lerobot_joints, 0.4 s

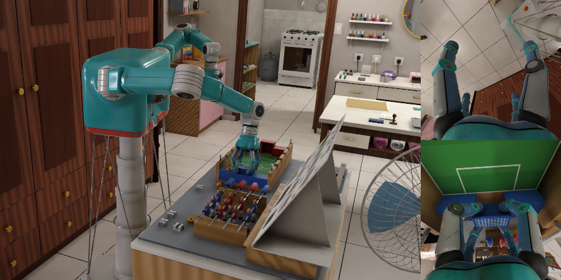R joints 94 42 -106 79 97 -78 111, 526 -262 69, -3 -31 -95, 52 -82 25, 44, tips 0 -27 122, 28 0 123, 0 30 123, -30 0 123. L joints 85 106 -78 142 -75 80 -36, 271 361 186, -1 0 -100, 0 -100 0, 126, tips 0 73 123, 73 0 123, 0 -73 123, -73 0 123. Torso joints 494. Base. Camera 649 -1681 675, -16 93 -33, 98 19 4
{"right_j1.pos": 94.3, "right_j2.pos": 42.3, "right_j3.pos": -105.7, "right_j4.pos": 78.9, "right_j5.pos": 96.9, "right_j6.pos": -78.3, "right_j7.pos": 111.5, "right_grip.pos": 35, "right_thumb_x.pos": 0.0, "right_thumb_y.pos": -27.2, "right_thumb_z.pos": 122.1, "right_index_x.pos": 28.2, "right_index_y.pos": 0.0, "right_index_z.pos": 122.8, "right_middle_x.pos": 0.0, "right_middle_y.pos": 30.1, "right_middle_z.pos": 122.9, "right_ring_x.pos": -30.0, "right_ring_y.pos": 0.0, "right_ring_z.pos": 123.2, "left_j1.pos": 84.6, "left_j2.pos": 105.7, "left_j3.pos": -77.9, "left_j4.pos": 142.4, "left_j5.pos": -74.8, "left_j6.pos": 80.3, "left_j7.pos": -36.2, "left_grip.pos": 100, "left_thumb_x.pos": 0.0, "left_thumb_y.pos": 72.7, "left_thumb_z.pos": 123.1, "left_index_x.pos": 72.8, "left_index_y.pos": 0.0, "left_index_z.pos": 123.1, "left_middle_x.pos": 0.0, "left_middle_y.pos": -72.8, "left_middle_z.pos": 123.1, "left_ring_x.pos": -72.8, "left_ring_y.pos": 0.0, "left_ring_z.pos": 123.1, "t1.pos": 494.2, "forward.pos": 0.0, "left.pos": 0.0, "turn_left.pos": 0.0}

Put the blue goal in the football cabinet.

{"right_j1.pos": 95.9, "right_j2.pos": 42.3, "right_j3.pos": -106.9, "right_j4.pos": 78.9, "right_j5.pos": 98.6, "right_j6.pos": -78.1, "right_j7.pos": 111.0, "right_grip.pos": 52, "right_thumb_x.pos": 0.0, "right_thumb_y.pos": -44.3, "right_thumb_z.pos": 123.1, "right_index_x.pos": 40.9, "right_index_y.pos": 0.0, "right_index_z.pos": 123.4, "right_middle_x.pos": 0.0, "right_middle_y.pos": 35.3, "right_middle_z.pos": 123.0, "right_ring_x.pos": -35.3, "right_ring_y.pos": 0.0, "right_ring_z.pos": 123.2, "left_j1.pos": 84.9, "left_j2.pos": 105.6, "left_j3.pos": -77.7, "left_j4.pos": 142.4, "left_j5.pos": -74.5, "left_j6.pos": 80.5, "left_j7.pos": -36.1, "left_grip.pos": 100, "left_thumb_x.pos": 0.0, "left_thumb_y.pos": 72.7, "left_thumb_z.pos": 123.1, "left_index_x.pos": 72.8, "left_index_y.pos": 0.0, "left_index_z.pos": 123.1, "left_middle_x.pos": 0.0, "left_middle_y.pos": -72.8, "left_middle_z.pos": 123.1, "left_ring_x.pos": -72.8, "left_ring_y.pos": 0.0, "left_ring_z.pos": 123.1, "t1.pos": 492.7, "forward.pos": 0.0, "left.pos": 0.0, "turn_left.pos": 0.0}
